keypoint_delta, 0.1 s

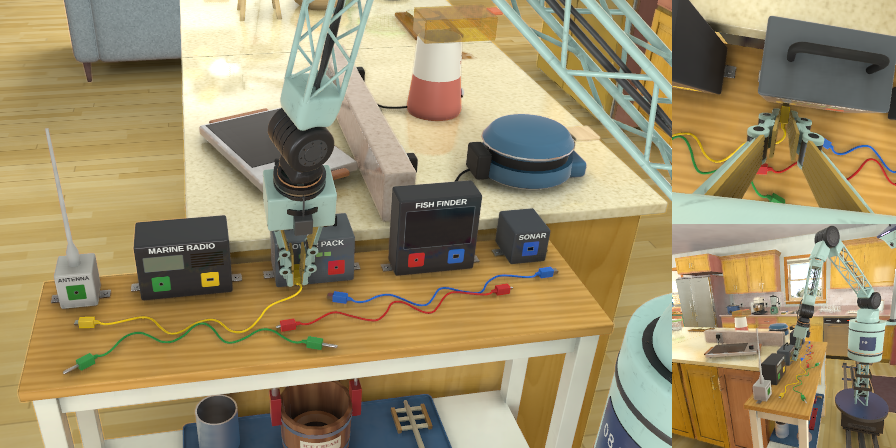R -66 857 1206, -5 97 25, 98 0 19, 14. Base. Camera 916, 1 53 85, 100 -1 0

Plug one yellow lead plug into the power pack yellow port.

R497499510513500507487500501
